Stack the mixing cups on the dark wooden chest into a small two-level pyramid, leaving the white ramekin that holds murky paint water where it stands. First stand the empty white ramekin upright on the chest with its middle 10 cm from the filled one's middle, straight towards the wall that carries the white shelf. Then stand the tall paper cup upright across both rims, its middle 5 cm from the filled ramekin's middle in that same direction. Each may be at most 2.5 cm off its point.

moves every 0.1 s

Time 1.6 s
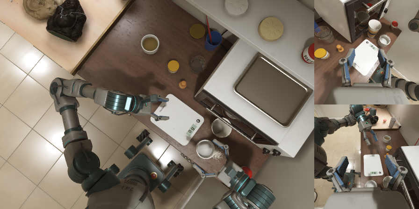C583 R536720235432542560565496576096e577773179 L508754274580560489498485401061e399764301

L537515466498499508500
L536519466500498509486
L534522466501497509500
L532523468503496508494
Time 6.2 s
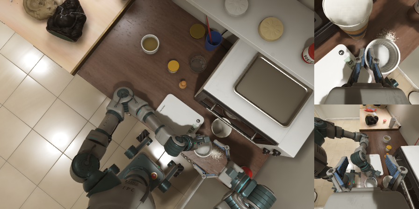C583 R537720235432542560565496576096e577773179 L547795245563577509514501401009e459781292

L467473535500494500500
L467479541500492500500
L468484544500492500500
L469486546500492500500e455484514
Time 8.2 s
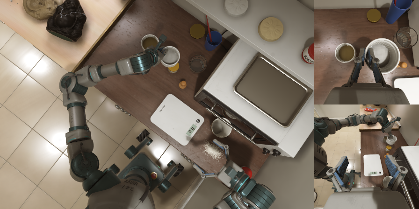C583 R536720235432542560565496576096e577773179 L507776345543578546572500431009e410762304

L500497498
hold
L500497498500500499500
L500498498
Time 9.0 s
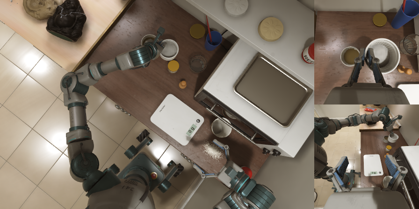C583 R536720235432542560565496576096e577773179 L506776355541577549577500436009e411761305

L488498548500491499500
L488503549501491500500
L489512546501491500500
L490522542501491499500
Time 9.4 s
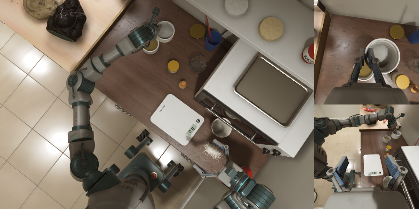C583 R536720235432542560565496576096e577773179 L502779374535578552584500445009e418761306

L491531534501493500500
L494537523501495500500
L496536514
L497530506501498500500
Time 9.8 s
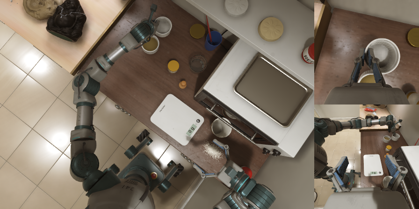C583 R536720235432542560565496576096e577773179 L500796387530577555588500452009e422765305

L498520501
L499514498
L500508497
hold
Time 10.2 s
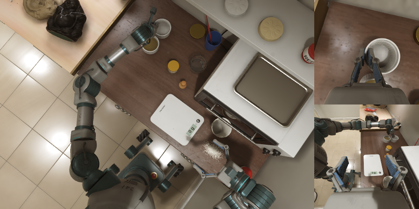C583 R536720235432542560565496576096e577773179 L499802387530577556588500453009e422768304

hold
hold
L500499498501501501525
hold
L500498499
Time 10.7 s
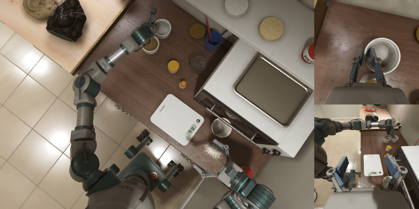C583 R536720235432542560565496576096e577773179 L499803387530577556588500452027e422768304

hold
hold
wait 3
L501497497
hold
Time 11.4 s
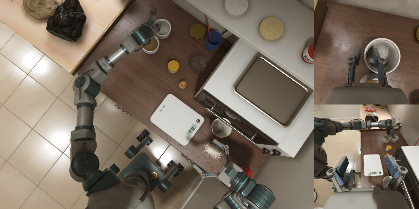C583 R536720235432542560565496576096e577773179 L500803387530577556588501452034e422768304

hold
hold
L499485495
L500472491
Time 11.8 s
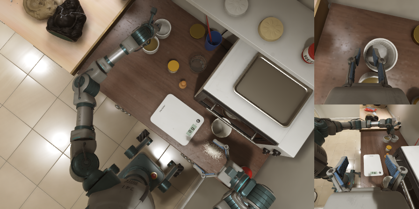C583 R536720235432542560565496576096e577773179 L500799386530577556588501452034e421768304

L502461482
L505458472499500500500
L509461462499501500500e494488502
L513469455499502500500e496491502
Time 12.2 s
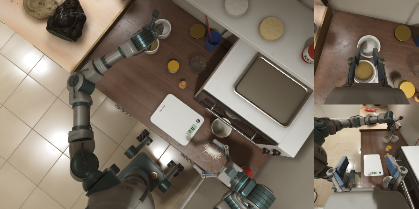C583 R536720235432542560565496576096e577773179 L502783373531577556587500451034e417763305

L516478450499502500500
L517487448498502501500
L518491446499502501500
L519494446499503500504
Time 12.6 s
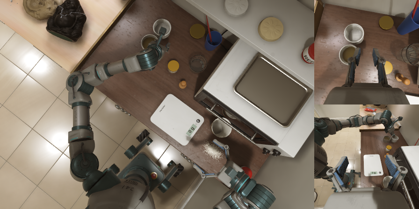C583 R536720235432542560565496576096e577773179 L508777350532577555586501449034e417762305

L519495445499503499500
L518495446500504499508
L518495446502505499500
L518495445503506498510
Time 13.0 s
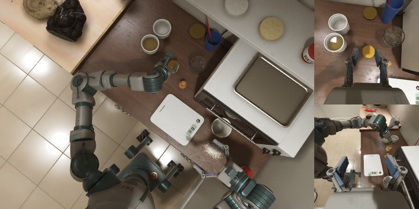C583 R536720235432542560565496576096e577773179 L515776327537575554582500443047e421764305

L518495445504506497500
L518494444505507496515
L517494445507509495500
L517494445508510494518
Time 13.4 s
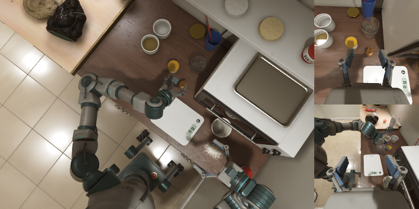C583 R536720235432542560565496576096e577773179 L522774303549567556575500434070e428768305

L518494445508510494500e523505498
L519495445507510493515e525495500
L521497446506509493500e529485502
L523499447505508494508e537479501
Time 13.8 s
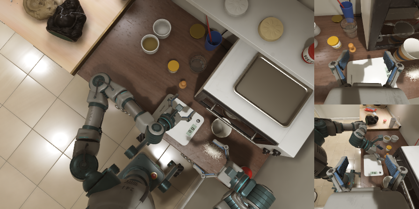C583 R536720235432542560565496576096e577773179 L529772280563555555566500424092e439766304

L525500447504507495500e545476497
L527503450503506496500e548475493
L530505452502505497500e552472487
L533506455501504498500e553470482
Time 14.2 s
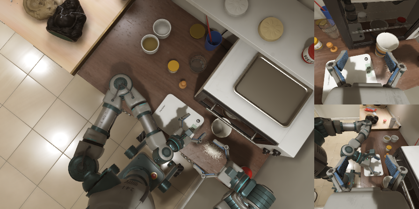C583 R536720235432542560565496576096e577773179 L541775258570549552560500420096e461755300

L536504462501504499500e547467480
L537501470e540466479
L531497485499502500500e525469483
L523494497e510476492
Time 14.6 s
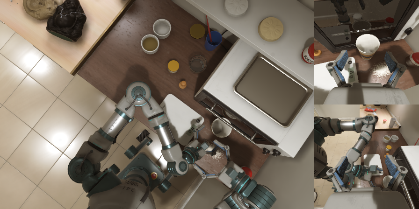C583 R537720235432542560565496576096e577773179 L555776248572547551558501418096e479740290

L511495503e502487497
hold
L498498501
hold
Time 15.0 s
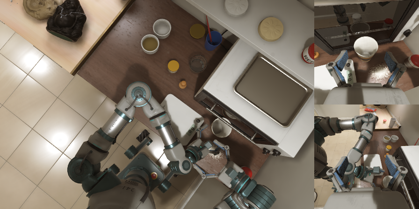C583 R537720235432542560565496576096e577773179 L558775248572548550557500418096e480737290

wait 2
L498499501
hold
L498499501
hold
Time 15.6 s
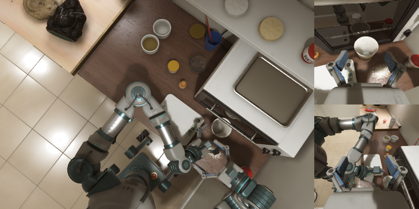C583 R536720235432542560565496576096e577773179 L558775249572548550557500418096e479737290

hold
hold
L502507503
L507516506
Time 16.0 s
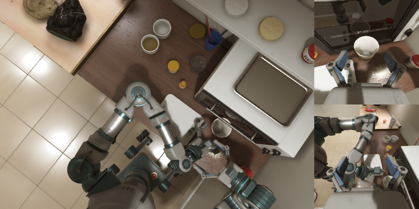C583 R536720235432542560565496576096e577773179 L559778250572548550557500418096e479738290

L512526511
L516531513
L516531513e503518497
L514525512501500499500e503513497
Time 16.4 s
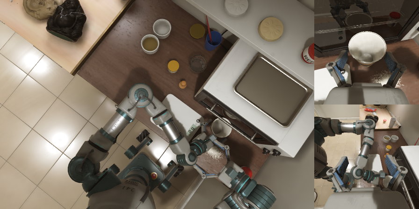C583 R537720235432542560565496576096e577773179 L566791255572548550557500418096e480745290

L511518509
L507512506500500500500
L503506503
hold
